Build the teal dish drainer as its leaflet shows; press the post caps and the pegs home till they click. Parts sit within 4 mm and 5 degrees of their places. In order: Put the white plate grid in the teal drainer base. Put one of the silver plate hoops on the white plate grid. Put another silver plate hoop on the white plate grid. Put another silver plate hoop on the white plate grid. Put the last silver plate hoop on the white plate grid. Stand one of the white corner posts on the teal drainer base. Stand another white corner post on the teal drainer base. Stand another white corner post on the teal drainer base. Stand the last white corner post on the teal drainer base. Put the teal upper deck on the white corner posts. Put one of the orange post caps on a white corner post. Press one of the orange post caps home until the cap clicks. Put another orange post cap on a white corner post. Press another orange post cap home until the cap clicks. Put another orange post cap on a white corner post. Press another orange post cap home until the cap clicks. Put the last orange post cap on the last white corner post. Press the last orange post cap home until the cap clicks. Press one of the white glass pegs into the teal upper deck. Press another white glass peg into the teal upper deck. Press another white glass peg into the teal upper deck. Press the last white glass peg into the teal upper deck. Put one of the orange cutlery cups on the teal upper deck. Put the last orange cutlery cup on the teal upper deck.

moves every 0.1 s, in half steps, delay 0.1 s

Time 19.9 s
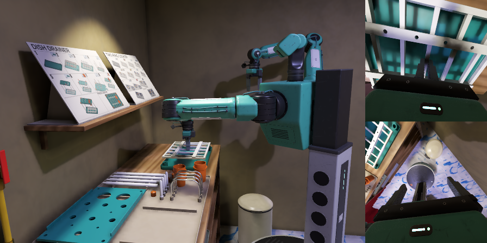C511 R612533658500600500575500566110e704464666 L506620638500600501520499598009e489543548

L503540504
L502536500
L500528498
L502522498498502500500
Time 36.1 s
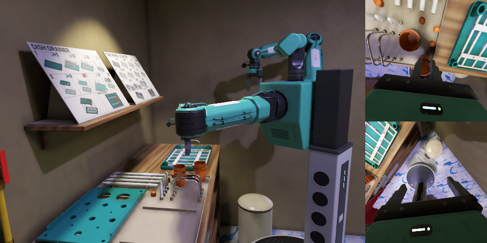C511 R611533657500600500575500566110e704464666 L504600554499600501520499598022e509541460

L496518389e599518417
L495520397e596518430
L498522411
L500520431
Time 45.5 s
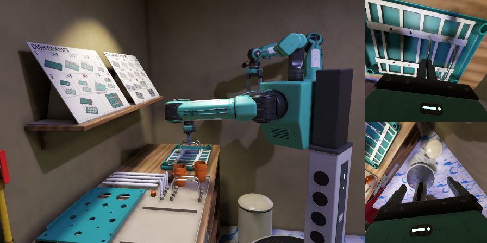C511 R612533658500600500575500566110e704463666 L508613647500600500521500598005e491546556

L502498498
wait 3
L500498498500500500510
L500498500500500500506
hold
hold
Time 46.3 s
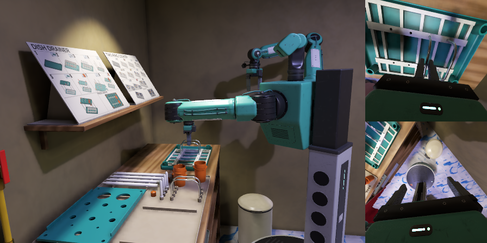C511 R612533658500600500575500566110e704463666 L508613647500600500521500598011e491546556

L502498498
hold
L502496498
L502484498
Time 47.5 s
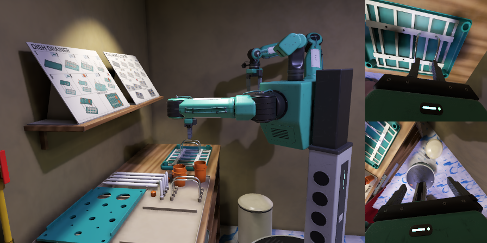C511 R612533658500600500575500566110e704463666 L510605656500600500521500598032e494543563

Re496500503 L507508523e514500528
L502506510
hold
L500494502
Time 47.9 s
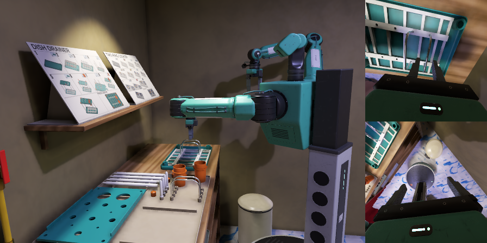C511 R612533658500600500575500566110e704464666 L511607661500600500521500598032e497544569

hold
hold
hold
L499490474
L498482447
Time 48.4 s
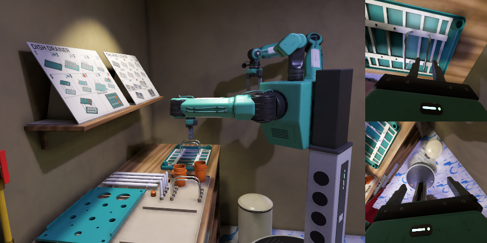C511 R612533658500600500575500566110e704463666 L512606661500600500521500598032e497543570

L494476418
L494476399500500500497
L493478387500500498497
L493482383e472488393
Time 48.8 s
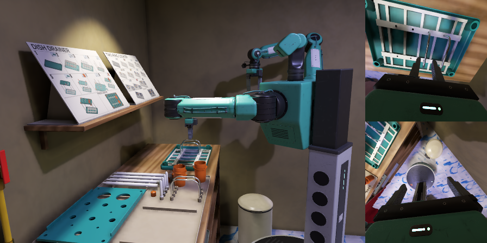C511 R612533658500600500575500566110e704463666 L510602644499600501521499598029e491542555

L493486383e480490392
L493488383498500500497e486494391
L494492381e491498387
L494492381e499498386
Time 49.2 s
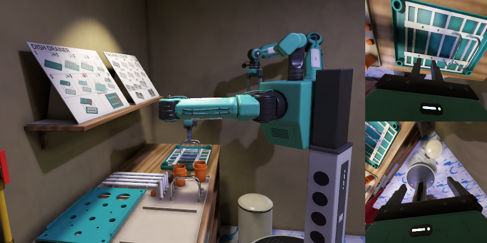C511 R612533658500600500575500566110e704463666 L508600620500600501521499598026e486540532

Re495500503 L494494381500498498500e507498384
L493496383500498498496
L493496383
L495494383
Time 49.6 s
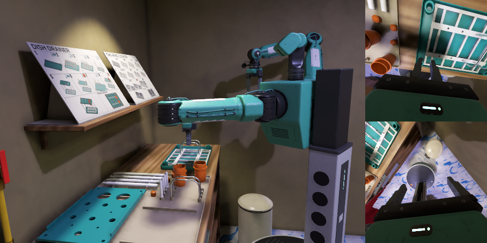C511 R612533658500600500575500566110e704463666 L506599595500600501520499598022e487539507

L495496383
L495498383
L493498383
L493498385
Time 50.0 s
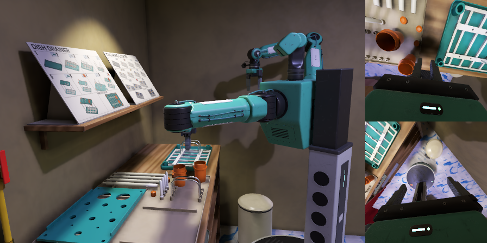C511 R612533657500600500575500566110e704463666 L505599571500600501520499598022e496540481

L495500385
L495502383e587506395
L495504385498498500500e594508401
Re498504498 L495508385e600510408
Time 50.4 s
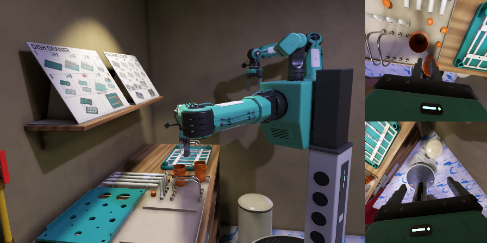C511 R611533657500600500575500566110e704463666 L503599546500600501520499598022e512540456

L495512385e606504417
L494518389e604498428
L496524401e593498444
L498526419
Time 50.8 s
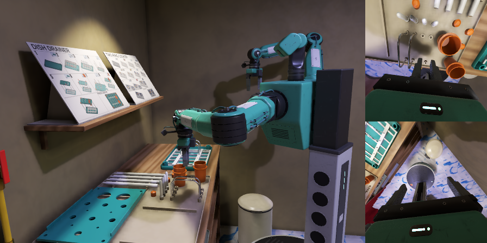C511 R611533657500600500575500566110e704463666 L501603523500600501519499598022e534541438

L499520445498500502500
L501514467
L501506484
L500502492
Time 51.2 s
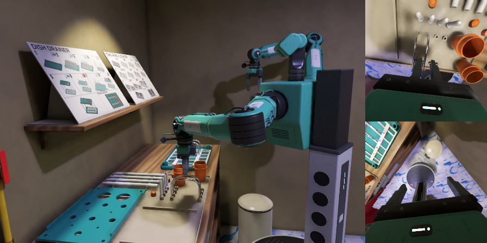C511 R611533657500600500575500566110e704464666 L501607513500600501519499598022e546541432

hold
hold
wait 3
L502498502
hold
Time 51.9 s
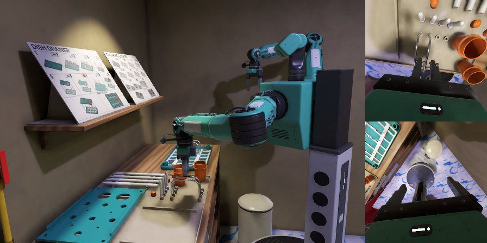C511 R611533657500600500575500566110e704464666 L501608512499600501519500598022e547541432

L504498501
hold
hold
L502512500
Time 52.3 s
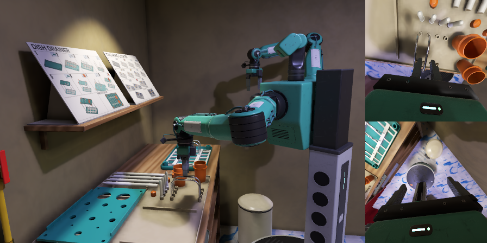C511 R611533657500600500575500566110e704464666 L501608512499600501519500598022e547540432

L502526500
L504530499
L502524500e496502499
L502512500e498504498
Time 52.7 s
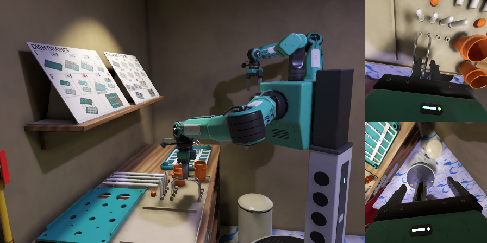C511 R611533657500600500575500566110e704464666 L501613512500600500519500598022e546540432

Le498504500
hold
L504498499500500500478
hold
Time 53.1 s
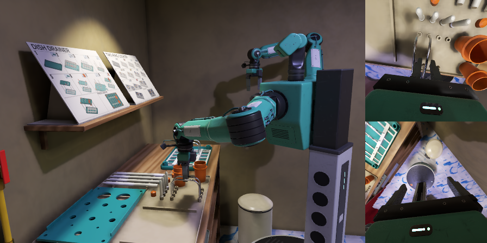C511 R611533657500600500575500566110e704464666 L501614512500600501519500598022e546541432

hold
hold
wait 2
L502478502
L502458502
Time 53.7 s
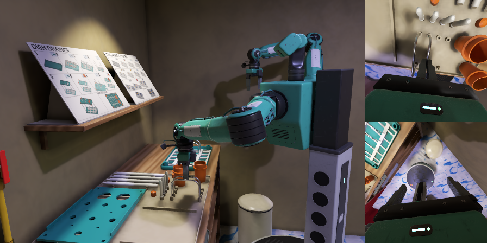C511 R611533657500600500575500566110e704464666 L501614512500600501519499598005e546541432

L502448502
L502444500e505504497
L501436506e498510500
L501432516e485508505
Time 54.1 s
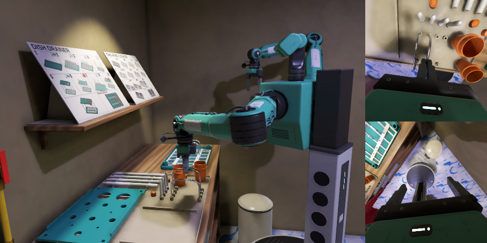C511 R611533657500600500575500566110e704464666 L501604512499600501519499598005e548541432

L503432544e453506522
L503436575
L503446597
L503462607
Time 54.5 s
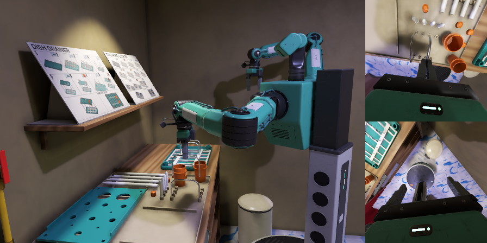C511 R612533657500600500575500566110e704463666 L501590521499600500519500598005e539542436

L506474611
L507482613
L506490611
L507496613
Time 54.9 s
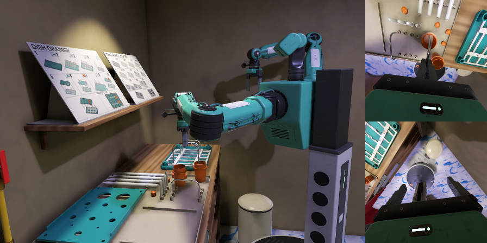C511 R611533658500600500575500566110e704463666 L502585544500600500519500598005e516540452

L507502613
L507506613
L507510613e439496612
L509512613e447494613
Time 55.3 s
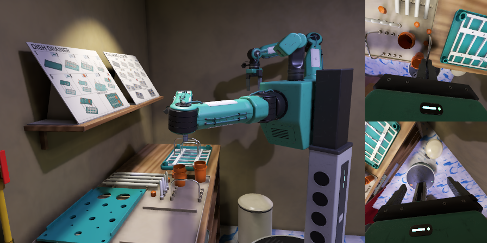C511 R611533658500600500575500566110e704463666 L502585567500600500519500598005e499540475

L506514611
L506516611502502502500
L506516611
L506520611
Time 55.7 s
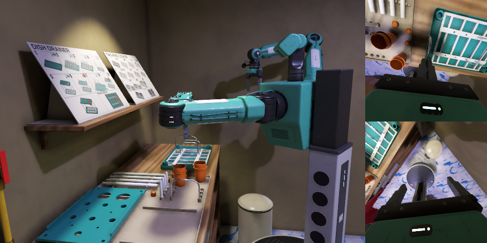C511 R611533658500600500575500566110e704464666 L503588591500600500520500598005e489539499

L506522609
L505524607
L507528605e500508610
L506534601
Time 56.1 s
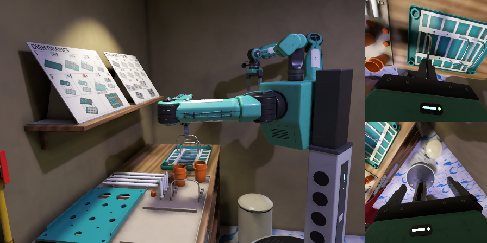C511 R612533658500600500575500566110e704464666 L504593614500600500520500598005e486541523

L504546579500502502500
L502554551
L500544522
L499530504
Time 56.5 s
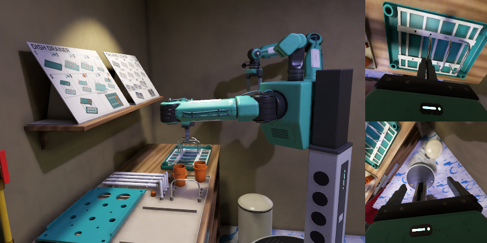C511 R612533658500600500575500566110e704463666 L505602631499600500521500598005e487545540

L500516498
hold
L502500498
hold
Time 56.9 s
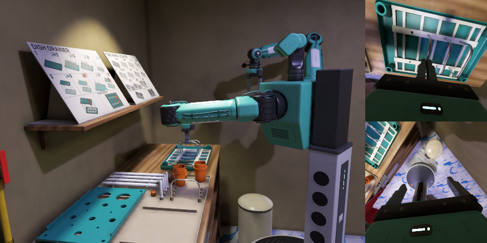C511 R612533657500600500575500566110e704463666 L505607632499600500521500598005e487547541

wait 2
L502498500
L502500500
L500502500
L500506498
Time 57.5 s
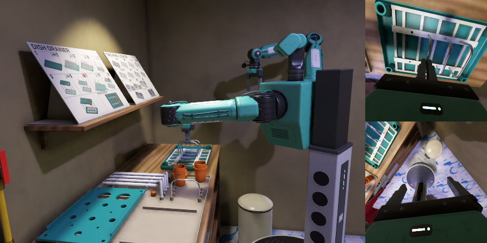C511 R612533658500600500575500566110e704463666 L505607632499600500521500598005e487547541

L500508498
L502510498
L502508500
L502508500
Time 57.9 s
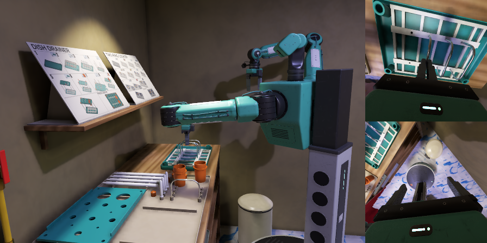C511 R612533658500600500575500566110e704463666 L505609632499600500521500598005e488548541

L502510498500500500500
L502510498
L500510498
L500510500
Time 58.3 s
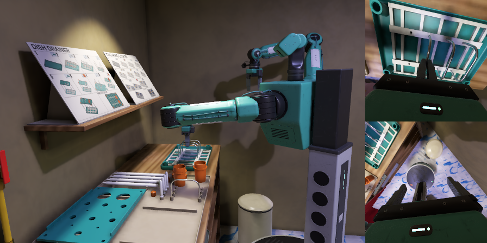C511 R612533658500600500575500566110e704463666 L505612632499600500521500598005e488549541

L502510500
hold
L502502498
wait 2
L502498500
hold
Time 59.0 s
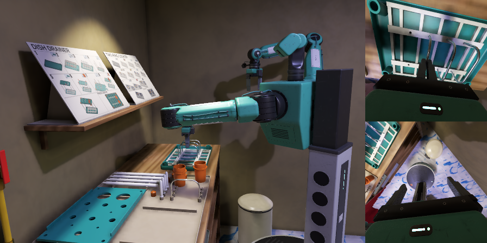C511 R612533658500600500575500566110e704463666 L505613632500600500521500598005e488550541

hold
hold
L502498498500500500510
L502498498500500500506
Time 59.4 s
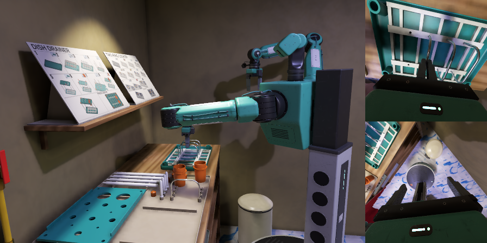C511 R612533658500600500575500566110e704463666 L505613632499600500521500598005e488550541

hold
hold
hold
hold
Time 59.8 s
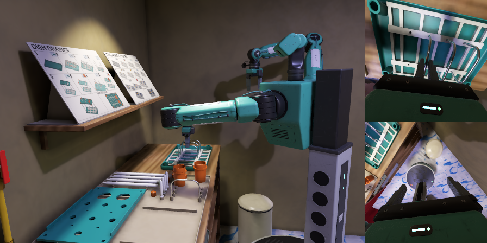C511 R612533658500600500575500566110e704463666 L505613632499600500521500598011e488550541

L500494500
L500480498
L502462498
L502448491
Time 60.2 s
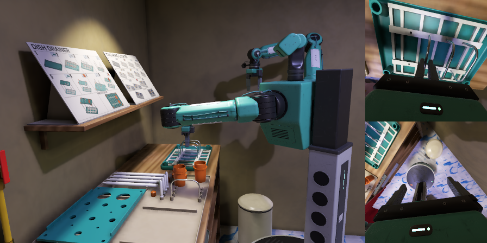C511 R612533658500600500575500566110e704463666 L505611632499600500521500598011e488550541

L502444477
L499450447
L497462417500500500503
L495476397e494486401
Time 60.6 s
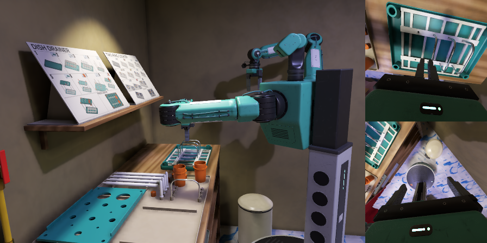C511 R612533658500600500575500566110e704463666 L505601625499600500521500598012e487546536

L496486389e499486396
Re496502501 L497490386500498498500
L497494386500498498503
L498492388
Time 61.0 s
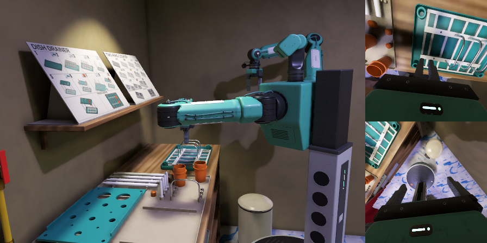C511 R612533658500600500575500566110e704464666 L503598602500600501520499598017e486543513

L497500386
L497498386
L497500386498500500504
L497500386
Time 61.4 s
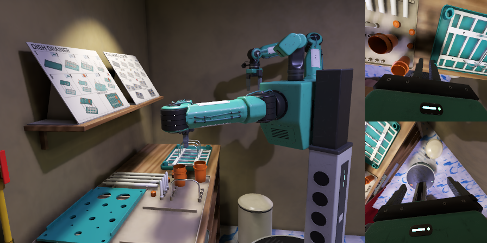C511 R611533657500600500575500566110e704463666 L502598578500600501520499598021e492542488

L498502388
L498502388
L498502388500498500500
L497504386
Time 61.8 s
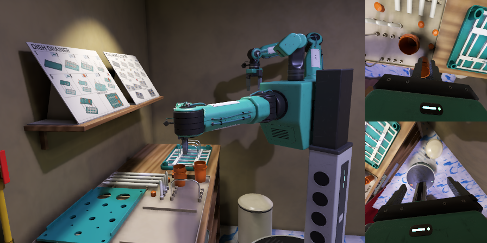C511 R611533657500600500575500566110e704463666 L501599555500600501520499598021e505541465

L497506386
L498506388e596492419
L498508388e600492429
L500514390e601492437
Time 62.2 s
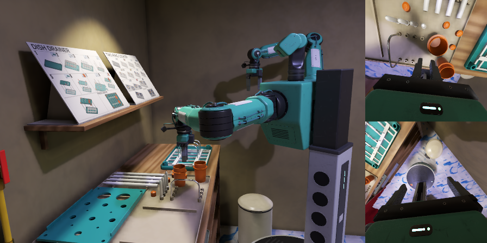C511 R612533657500600500575500566110e704463666 L500600531500600501519499598021e526538444

L500518392e598488448
L499520406e584492461
L499522423
L499518447
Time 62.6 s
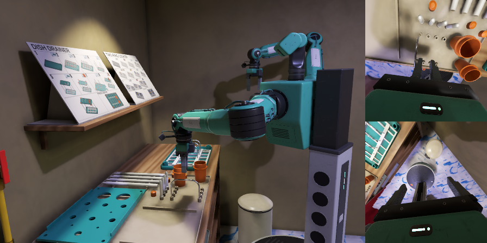C511 R612533657500600500575500566110e704463666 L500605510500600501519499598021e546536432

L502510469
L501504485
L501500494
hold
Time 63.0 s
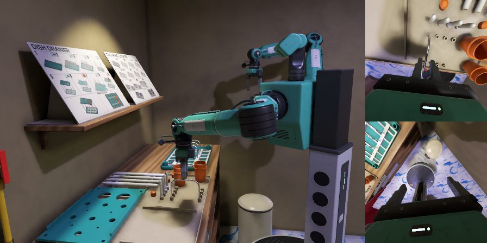C511 R611533657500600500575500566110e704464666 L499607504500600501519499598021e553535430

hold
hold
L504514501
L504528501
L502530500
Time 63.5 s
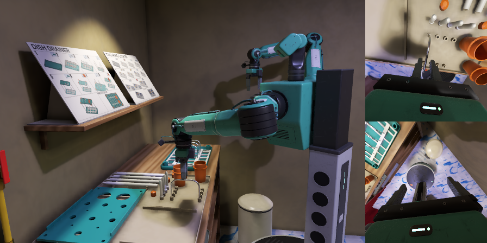C511 R611533657500600500575500566110e704464666 L499608504499600501519499598021e553535430

L502522500
L504512499
hold
hold
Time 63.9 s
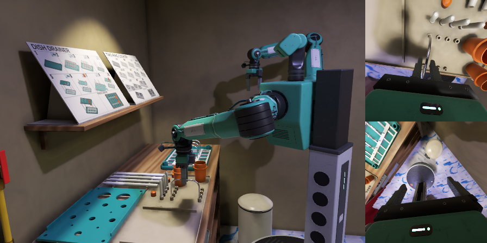C511 R611533657500600500575500566110e704464666 L499614505500600501519499598021e551535430

L502498500500498500480
hold
L502498500500500500500
hold
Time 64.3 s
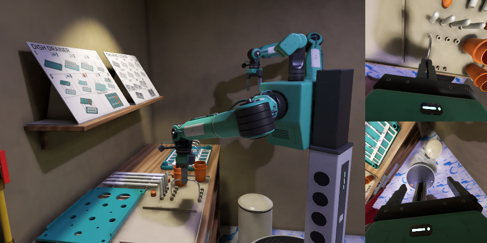C511 R611533657500600500575500566110e704464666 L499614505500600501519499598005e551535430

hold
hold
L502478500e504506499
L502458502e509504496
L502444502e511504496
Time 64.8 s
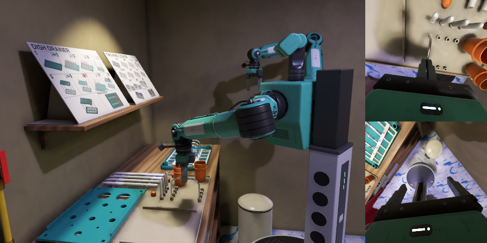C511 R611533657500600500575500566110e704463666 L499611504500600501519499598005e552535430

L502442502e509504496
L502436508e498502502
L502434520e487504505
L500434551e451504520
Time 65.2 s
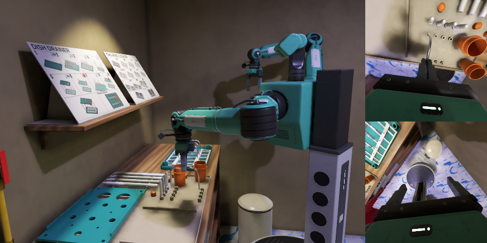C511 R612533657500600500575500566110e704464666 L499599506500600501519499598005e554536430

L500442582e421504532
L501456604e394510550
L503466614e388512560
L503474616e386510572
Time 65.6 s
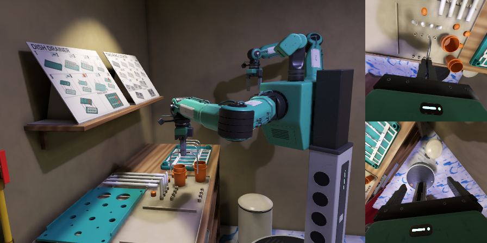C511 R611533658500600500575500566110e704464666 L499588523500600500519500598005e539537436

L505482615
L505486617
L505492617
L503500618
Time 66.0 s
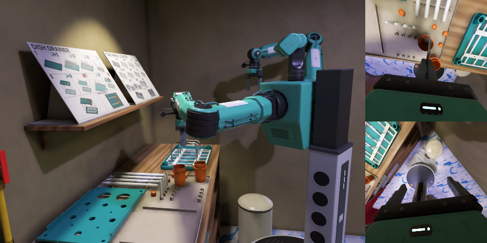C511 R611533657500600500575500566110e704463666 L500585547500600500519500598005e516539453

L503504616
L505508615
L507512615
L507516615
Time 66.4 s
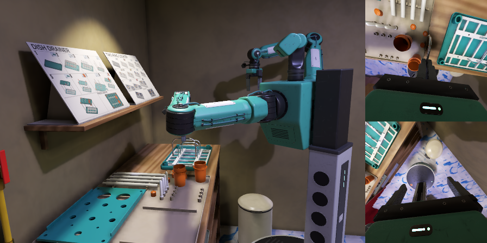C511 R611533657500600500575500566110e704463666 L500586572500600500519500598005e498541476

L507520613502502502500e458510615
L507524613e466510615
L506528611e474512613
L506534609500502500500
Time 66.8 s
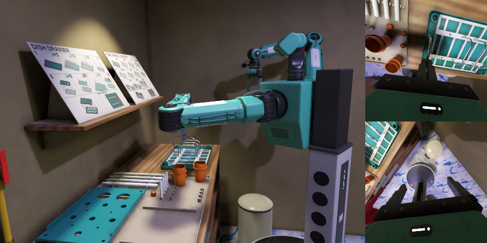C511 R612533658500600500575500566110e704463666 L501591596500600500520500598005e489544501

L507538603
L506550582
L503556555
L501548524
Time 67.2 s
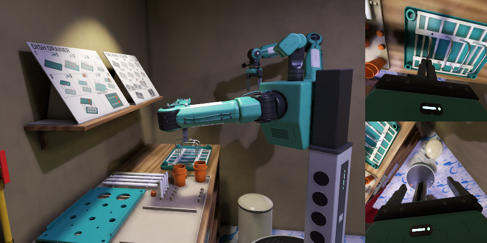C511 R612533658500600500575500566110e704463666 L502600616500600500520500598005e486548522

L499534506
L500516498
L502506498
hold
